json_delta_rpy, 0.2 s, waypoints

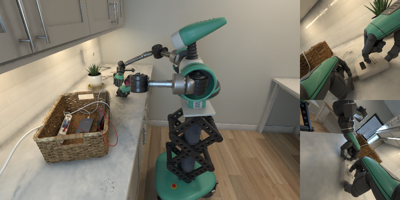R 536 -202 939, 11 34 -93, -15 93 33, 21, tips 15 24 124, 14 75 125, 6 44 71, -10 40 63, -21 39 57. L 507 -103 921, 35 -6 -93, -88 -35 -31, 0, tips 16 -38 107, 20 -51 109, 7 -45 62, -10 -44 55, -22 -42 50. Base. Camera 236 1007 1494, 4 -88 -47, -100 -5 1

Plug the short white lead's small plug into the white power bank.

{"right": {"position": {"x": -0.4, "y": 0.8, "z": -10.5}, "rotation": {"roll": -1.5, "pitch": 0.3, "yaw": 0.0}, "grip": 0.02, "thumb": {"thumb_x": 3.0, "thumb_y": 26.1, "thumb_z": -8.5}, "index": {"index_x": 4.8, "index_y": -27.9, "index_z": -7.9}, "middle": {"middle_x": 0.0, "middle_y": 0.0, "middle_z": -3.1}, "ring": {"ring_x": 0.0, "ring_y": 0.1, "ring_z": -2.3}, "little": {"little_x": 0.9, "little_y": 0.0, "little_z": -2.1}}, "left": {"position": {"x": 1.7, "y": -0.2, "z": -1.4}, "rotation": {"roll": 0.0, "pitch": 0.1, "yaw": 0.0}, "thumb": {"thumb_x": 1.5, "thumb_y": -2.0, "thumb_z": -3.0}, "index": {"index_x": 0.0, "index_y": -1.0, "index_z": -4.0}, "middle": {"middle_x": 0.0, "middle_y": 0.5, "middle_z": 4.5}, "ring": {"ring_x": 0.0, "ring_y": 1.5, "ring_z": 4.0}, "little": {"little_x": 1.0, "little_y": 1.5, "little_z": 3.0}}}
